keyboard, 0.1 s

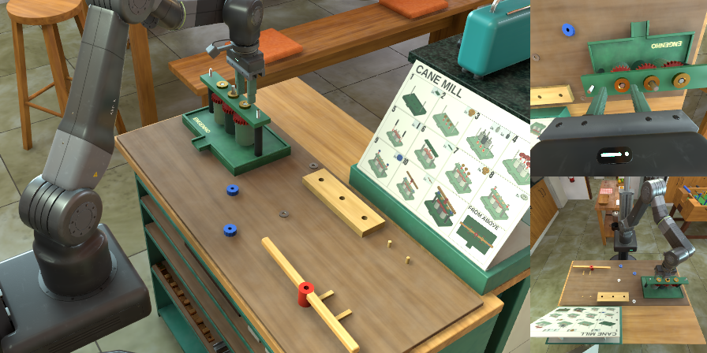R -44 827 1356, 0 100 0, -54 0 84, 43. Base. Camera 1019, 0 63 78, 100 -1 0

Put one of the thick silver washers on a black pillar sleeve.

> d7 r4 s20 x3
